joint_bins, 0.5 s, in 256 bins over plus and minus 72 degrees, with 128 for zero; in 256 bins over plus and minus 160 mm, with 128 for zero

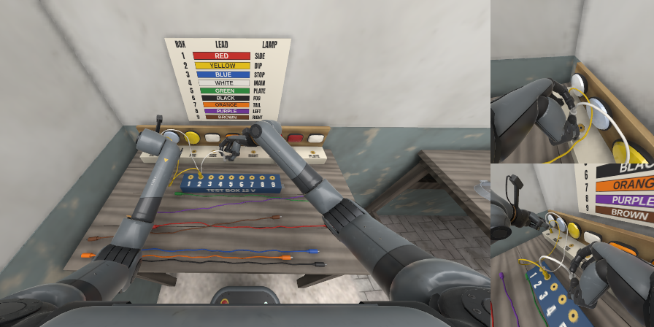R joints 41 15 -30 81 66 -66 23, 597 87 133, -43 54 -73, 84 54 -9, 0, tips 14 37 107, 25 59 110, 6 45 64, -14 43 56. L joints 19 19 -5 90 -13 -72 110, 687 370 131, 65 -20 -73, -16 -98 13, 1, tips 17 -34 108, 25 -58 109, 6 -45 62, -14 -44 56. Torso joints 738. Base. Head 0 49. Camera 129 1 630, 66 0 -75, 0 -100 0

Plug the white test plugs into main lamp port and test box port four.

117 127 125 132 122 137 128 0 126 119 134 128 136 135 128 128 127 128 128 127 129 124 126 113 120 139 140 1 127 128 128 128 128 128 128 128 129 128 128 128 128 128 128 128 128 128
